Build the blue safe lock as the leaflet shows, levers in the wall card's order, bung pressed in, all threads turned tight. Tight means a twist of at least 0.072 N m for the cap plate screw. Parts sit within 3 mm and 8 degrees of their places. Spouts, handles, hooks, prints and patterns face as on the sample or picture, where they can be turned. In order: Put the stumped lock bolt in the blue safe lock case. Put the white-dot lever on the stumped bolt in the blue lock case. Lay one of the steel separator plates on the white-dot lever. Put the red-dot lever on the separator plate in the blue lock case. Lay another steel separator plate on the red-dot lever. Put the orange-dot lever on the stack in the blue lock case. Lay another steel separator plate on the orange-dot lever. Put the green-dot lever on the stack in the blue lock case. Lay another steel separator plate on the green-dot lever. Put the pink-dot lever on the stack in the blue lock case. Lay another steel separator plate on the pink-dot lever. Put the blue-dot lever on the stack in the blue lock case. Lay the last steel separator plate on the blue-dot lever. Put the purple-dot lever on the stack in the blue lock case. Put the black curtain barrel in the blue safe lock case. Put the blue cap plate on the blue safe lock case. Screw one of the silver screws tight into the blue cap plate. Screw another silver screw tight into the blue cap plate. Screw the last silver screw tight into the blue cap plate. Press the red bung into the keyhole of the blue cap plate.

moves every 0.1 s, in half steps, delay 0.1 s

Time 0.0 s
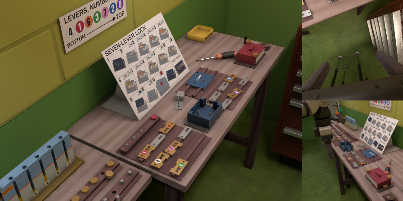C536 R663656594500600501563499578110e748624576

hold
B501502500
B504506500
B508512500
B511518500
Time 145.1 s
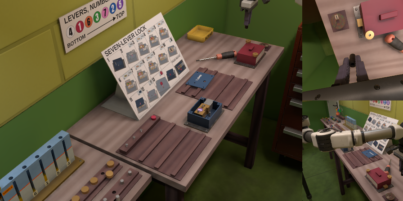C536 R610693664500600501446501416014e666641591

R453496396
R453500396
R451500396
R452500397
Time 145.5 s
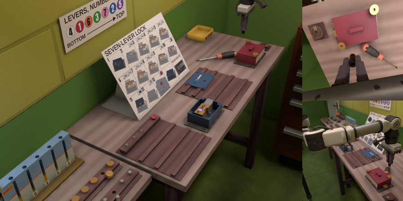C536 R601692643500600501446501416014e674638588

R453500396499500498500
R453500396
R451500396
R452500397e491498504
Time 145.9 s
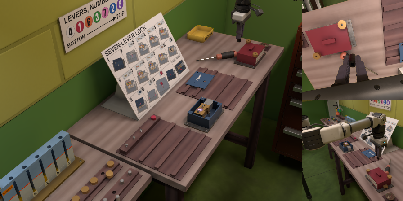C536 R592692624501600501446501416014e675635586

R453500396
R453500396
R453500396
R452500397
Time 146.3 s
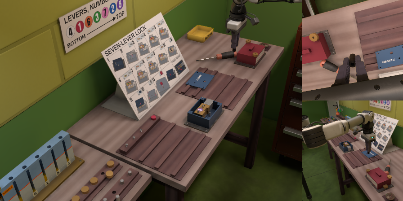C536 R582692599501600501446501416014e671633588

R453500399
R453500399
R455498398
R455498398
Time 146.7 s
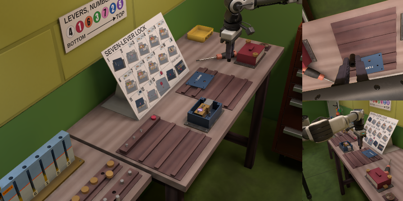C536 R573692580500600501446501416014e663630590

R455500398
R453500396
R453500399
R453500399e399506508
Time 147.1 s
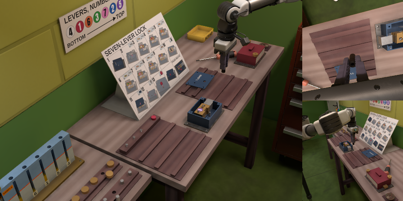C536 R562692555500600500446500416014e642624592

R455502398e389528508
R455508398e388518499
R455518402500500500500e388500485
R460538413
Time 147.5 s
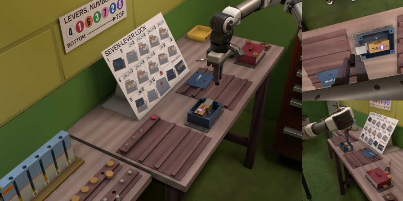C536 R553693534500600500446500416014e619627591

R468558428
R479558451
R488544472
R495522489
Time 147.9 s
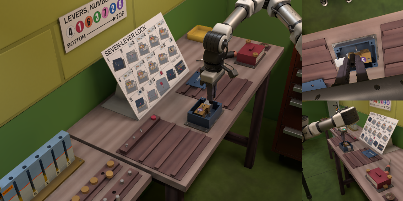C536 R547704520500600500446500416014e605630588

R498508497
R500500500
hold
R500500500
R499510498
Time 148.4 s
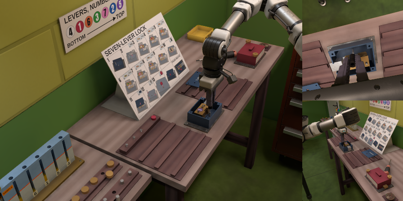C536 R547706519500600500446500416014e604630588

R499518498
R499520498
R500520500
R500524500
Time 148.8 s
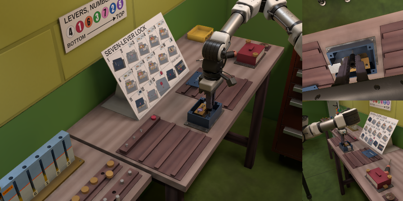C536 R546709519500600500446500416014e603632588

R500528500
R500530500
R500530500
R500520500
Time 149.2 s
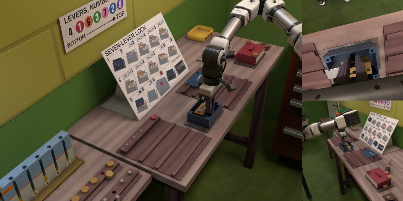C536 R547715519500600500446500416014e601635588

R500510500
hold
hold
R500500500
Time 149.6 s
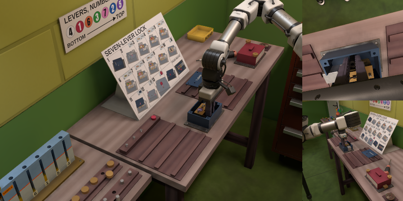C536 R547717519500600500446500416014e601636588

hold
R500500500500500500512
hold
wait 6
R500486500
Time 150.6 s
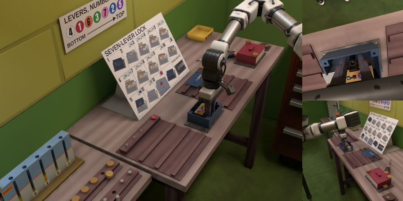C536 R547717519500600500446500416026e601636588

R500474500
R500468500
R500472500
R500482500
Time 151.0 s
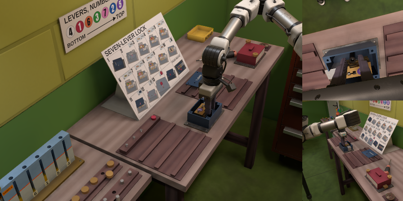C536 R547713519500600500446500416026e602634588

hold
hold
hold
R498486508500498500540
